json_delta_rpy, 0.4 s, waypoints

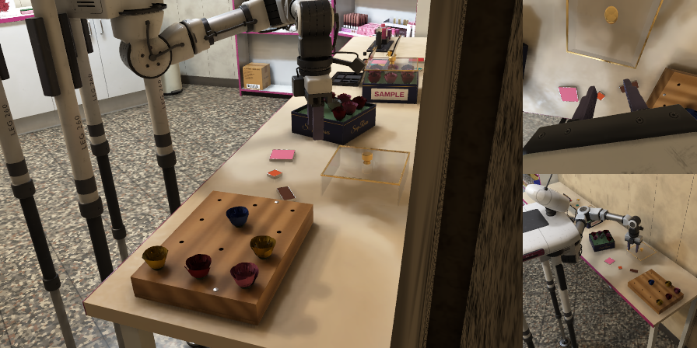R 685 -24 129, 0 0 -100, 53 -85 0, 48. Base. Camera 1050 -928 510, -43 78 -44, 89 46 -6

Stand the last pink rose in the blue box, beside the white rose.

{"arm": {"position": {"x": 20.9, "y": -157.7, "z": 0.1}, "rotation": {"roll": -0.2, "pitch": -0.2, "yaw": 0.0}}}
